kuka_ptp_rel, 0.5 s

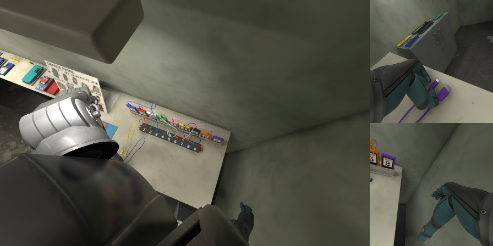R joints -54 12 4 142 5 -52 9, 251 -265 257, -1 0 -100, 100 0 -1, 96, tips 15 -12 123, 21 106 124, 4 106 125, -13 107 122. L joints -9 55 -103 78 -126 -20 125, -161 287 -5, -9 2 -100, 0 100 2, 11, tips 17 -28 106, 18 -65 107, 6 -44 74, -10 -40 66. Torso joints 695. Base. Camera 191 42 971, 19 25 -95, 80 -59 0

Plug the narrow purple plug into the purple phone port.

R: PTP_REL {A1 0.03, A2 -0.06, A3 -0.09, A4 0.01, A5 -0.08, A6 -0.03, A7 0.01}
L: PTP_REL {A1 -0.47, A2 -0.16, A3 0.03, A4 -0.39, A5 0.17, A6 -0.40, A7 -0.34}
L: GRIP(4.0)
L: SET_thumb({thumb_x -0.6, thumb_y -5.5, thumb_z -0.6})
L: SET_index({index_x 0.3, index_y 4.8, index_z 0.1})
